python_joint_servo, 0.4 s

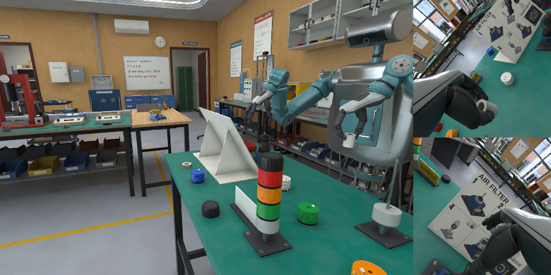R joints 56 13 -26 109 18 -113 31, 549 -151 222, 0 0 -100, 100 0 0, 96, tips 15 -12 123, 21 106 124, 4 106 125. L joints 54 52 -30 132 59 -95 36, 448 220 225, 0 0 -100, -94 34 0, 22, tips 15 -29 124, 21 -64 124, 5 -67 125. Torso joints 288. Base. Camera 1084 731 398, -29 -92 -25, -95 31 -2
right.servo_j([0.985, 0.225, -0.448, 1.909, 0.312, -1.975, 0.539])
right.gripper.move(0.096)
right.move_thumb(0.015, -0.012, 0.123)
right.move_index(0.021, 0.106, 0.124)
right.move_middle(0.004, 0.106, 0.125)
left.servo_j([0.949, 0.903, -0.516, 2.310, 1.038, -1.664, 0.635])
left.gripper.move(0.022)
left.move_thumb(0.015, -0.029, 0.124)
left.move_index(0.021, -0.064, 0.124)
left.move_middle(0.005, -0.067, 0.125)
torso.move(0.288)
base.move(0.000, 0.000, 0.000)

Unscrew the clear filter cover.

right.move_index(0.023, 0.106, 0.124)
right.move_middle(0.006, 0.106, 0.125)
left.gripper.move(0.006)
left.move_thumb(0.016, -0.038, 0.121)
left.move_index(0.021, -0.059, 0.123)
left.move_middle(0.004, -0.062, 0.123)
